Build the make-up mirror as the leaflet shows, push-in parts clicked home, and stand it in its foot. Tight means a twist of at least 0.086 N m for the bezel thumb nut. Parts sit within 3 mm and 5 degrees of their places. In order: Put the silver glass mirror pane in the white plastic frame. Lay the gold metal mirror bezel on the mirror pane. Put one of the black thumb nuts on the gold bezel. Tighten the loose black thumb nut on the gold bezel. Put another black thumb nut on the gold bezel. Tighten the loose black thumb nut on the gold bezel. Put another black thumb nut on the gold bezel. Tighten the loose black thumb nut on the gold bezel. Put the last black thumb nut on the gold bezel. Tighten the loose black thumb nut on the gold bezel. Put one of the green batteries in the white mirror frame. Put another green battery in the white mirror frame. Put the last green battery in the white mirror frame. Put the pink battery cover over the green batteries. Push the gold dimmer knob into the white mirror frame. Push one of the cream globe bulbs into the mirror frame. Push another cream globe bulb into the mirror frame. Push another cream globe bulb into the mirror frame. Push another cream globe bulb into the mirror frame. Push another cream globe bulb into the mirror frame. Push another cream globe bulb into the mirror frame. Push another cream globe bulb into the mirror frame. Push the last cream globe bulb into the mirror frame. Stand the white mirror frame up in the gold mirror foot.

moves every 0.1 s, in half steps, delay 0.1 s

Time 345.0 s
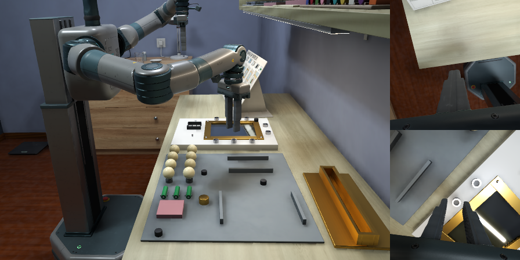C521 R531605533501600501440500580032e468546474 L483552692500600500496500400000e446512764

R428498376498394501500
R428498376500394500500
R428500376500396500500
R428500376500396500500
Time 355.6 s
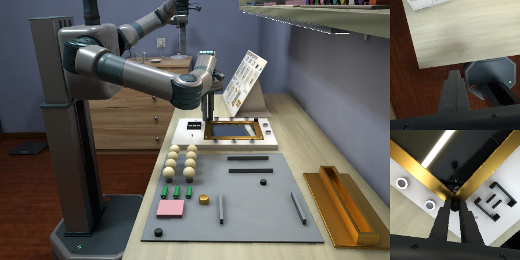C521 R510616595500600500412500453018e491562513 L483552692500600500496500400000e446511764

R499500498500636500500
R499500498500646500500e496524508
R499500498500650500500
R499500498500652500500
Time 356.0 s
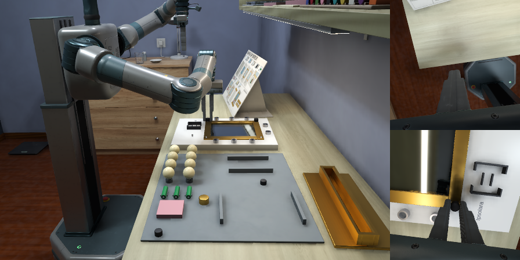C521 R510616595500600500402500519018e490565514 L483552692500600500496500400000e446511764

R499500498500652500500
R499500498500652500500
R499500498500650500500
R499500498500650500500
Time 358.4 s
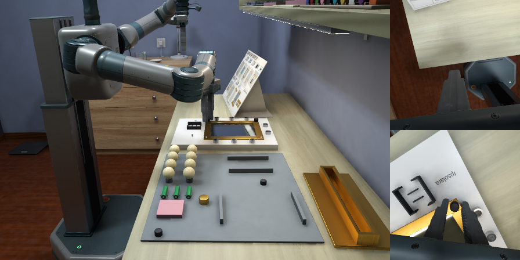C521 R511616595500600500558500582027e492554512 L483552692500600500496500400000e446511764

R499498498501354502500e504476502
R499498498500352500500
R497498500500352500500
R497496500500352500500
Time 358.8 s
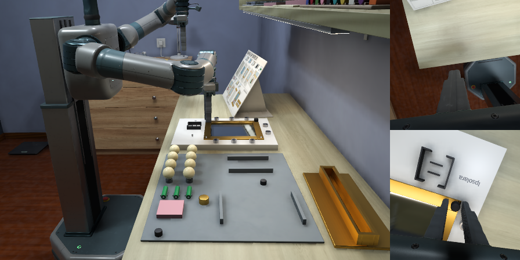C521 R510616594500600500478500598027e492550511 L483552692500600500496500400000e446511764

R498498497500354500500
R498498497500354500500
R499498498500352500500e502484499
R499498498500352500500
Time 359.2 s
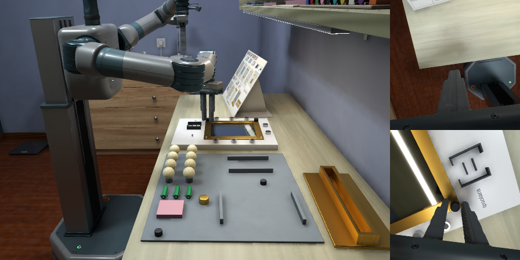C521 R510616594500600500413500550027e493548511 L483552692500600500496500400000e446511764

R499496498500352500500
R496498498500352500500
R497498500500352500500
R499498498501352502500
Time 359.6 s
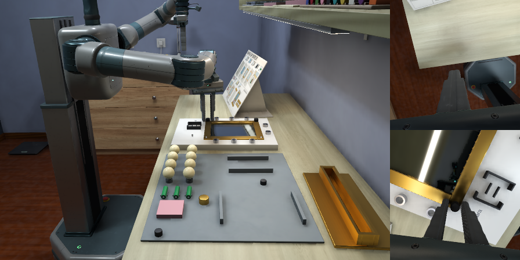C521 R510616594500600500405500469027e493545511 L483552692500600500496500400000e446511764

R499498498501354502500e500488497
R499498498503354500500
R499498498502354499500
R499498498502352499500
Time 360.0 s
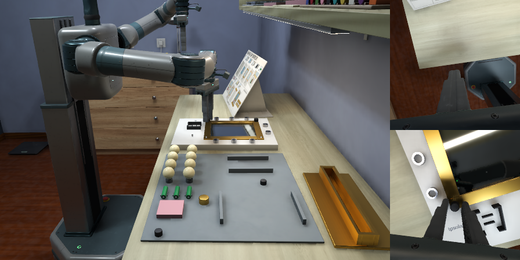C521 R510616595499600500459500409027e493544511 L483552692500600500496500400000e446511764

R499498498500352500500
R499498498500352500500e501490502
R497498500500352500500
R497498500500356500500
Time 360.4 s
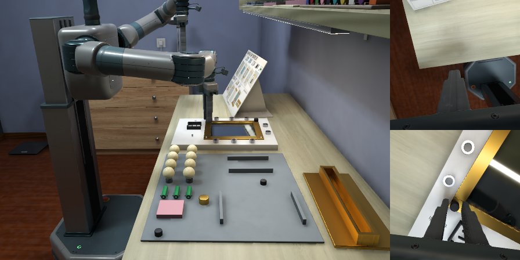C521 R511616594500600500541500409027e493543512 L483552692500600500496500400000e446511764

R497498500500390500500
R498498497500436500484
hold
hold
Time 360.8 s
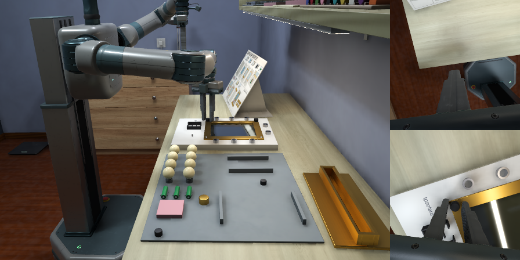C521 R510616595500600499588500453022e493541512 L483552692500600500496500400000e446511764

hold
R499498498500502500500
R499498498500538500500
R499498498500584500504e500504500
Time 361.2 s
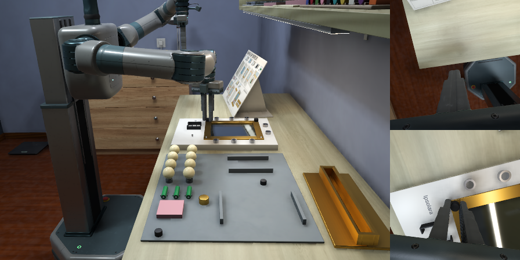C521 R510616595500600500590500456018e493541512 L483552693500600500496500400000e446511764

R499498498502624499500
R498498497502642499500
R498498497500648500500e500504500
R498498497500650500500
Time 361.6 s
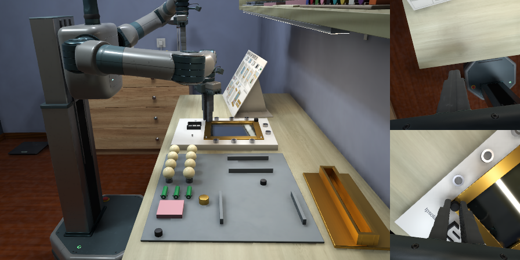C521 R510616595500600500552500415018e493542511 L483552692500600500496500400000e446511764

R498498497500650500500
R499498498500650500500
R499498498500650500500
R499498498500650500500
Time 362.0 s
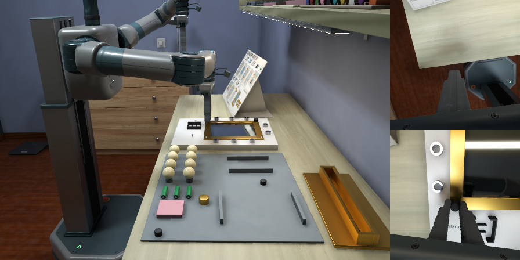C521 R510616595500600500471500404018e493543511 L483552692500600500496500400000e446511764

R499498498500650500500e501506504
R498498497500650500500
R498498497500650500500
R498498497500650500500
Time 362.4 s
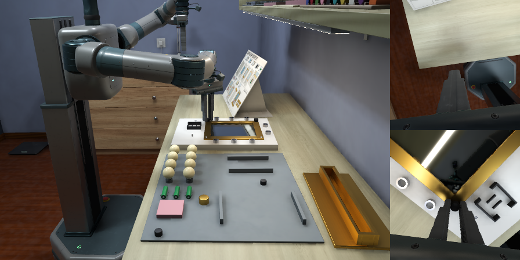C521 R510616595500600500409500459018e493545511 L483552692500600500496500400000e446511764

R498498497498650501500
R499498498498650501500
R499498498498650501500
R499498498500650500500e500510503
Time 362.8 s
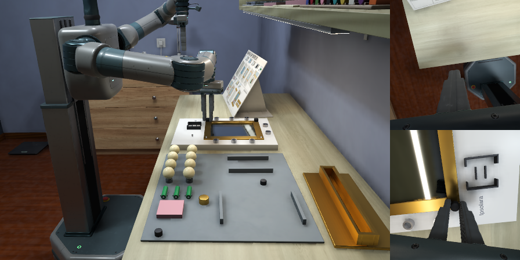C521 R510616595500600500409500541018e493547511 L483552692500600500496500400000e446511764

R499498498500650500500
R499498498500650500500
R499498498500650500500
R498498497500650500500
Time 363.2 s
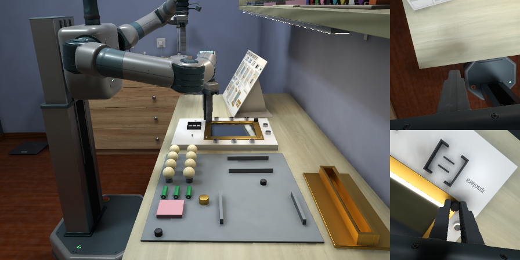C521 R510616595500600500471500596018e492549511 L483552692500600500496500400000e446511764

R498498497499650498500e500512503
R498498497500650500500
R499498498500650500500
R499498498500650500500
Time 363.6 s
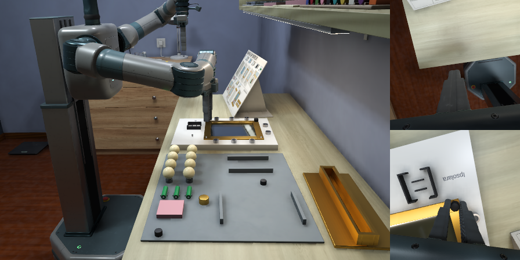C521 R510616595500600500552500585018e492552511 L483552692500600500496500400000e446511764

R499498498500650500500e500512507
R499498498500624500500
R499498498500580500500
hold
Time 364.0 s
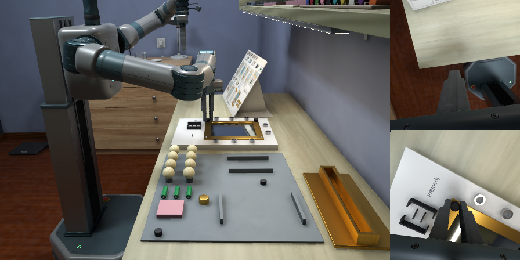C521 R510616595500600500598500519018e492554512 L483552692500600500496500400000e446511764

hold
hold
hold
R498498497500454500510
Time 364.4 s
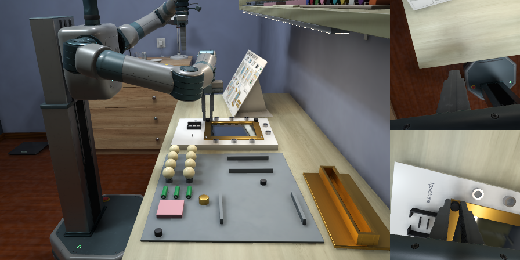C521 R510616595500600500600500503018e492555512 L483552692500600500496500400000e446511764

R498498497500406500509
R498498497500368500500
R497498500500356500500
R499498498500354500500e504480502
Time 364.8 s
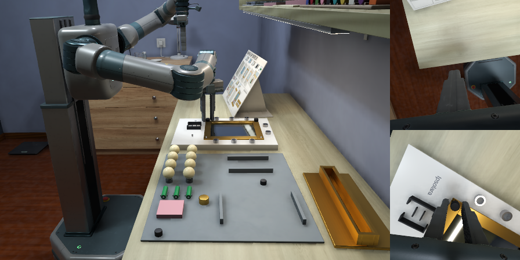C521 R510616594500600500591500542027e492554511 L483552692500600500496500400000e446511764

R497498500500352500500
R499498498500352500500
R497498500500352500500
R499498498500352500500
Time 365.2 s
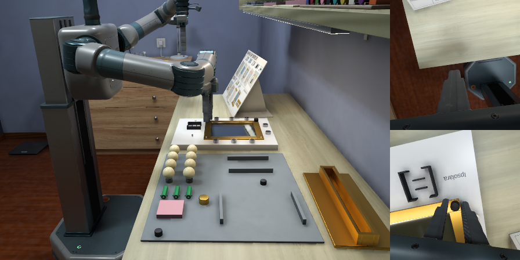C521 R510616595500600500530500595027e492551512 L483552692500600500496500400000e446511764

R499498498500350500500
R499498498500350500500e502484499
R499498498500352500500
R498498497500352500500
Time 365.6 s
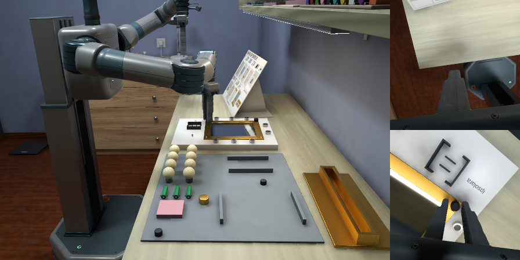C521 R510616595500600500449500586027e493549512 L483552692500600500496500400000e446511764

R496498498500352500500
R497498500501352502500
R499498498501352502500e502486503
R499498498500352500500
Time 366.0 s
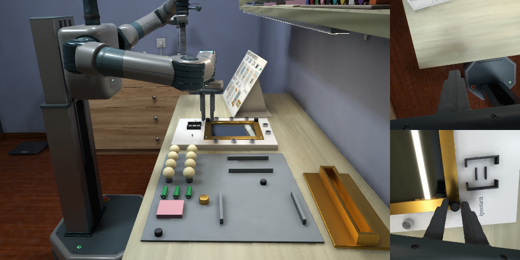C521 R510616594500600500402500520027e493547511 L483552692500600500496500400000e446511764

R499498498502350499500
R496498498502350499500
R499498498500352500500
R499498498500352500500e502486503
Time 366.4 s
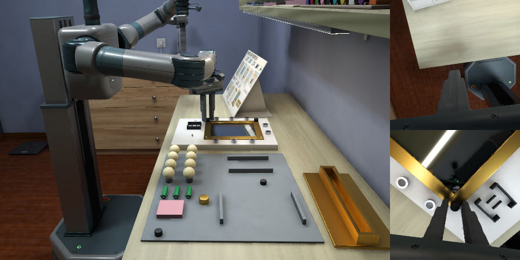C521 R510616595500600500420500440027e493545511 L483552692500600500496500400000e446511764

R499498498500352500500
R499498498500352500500
R496498498500352500500
R497498500500352500500
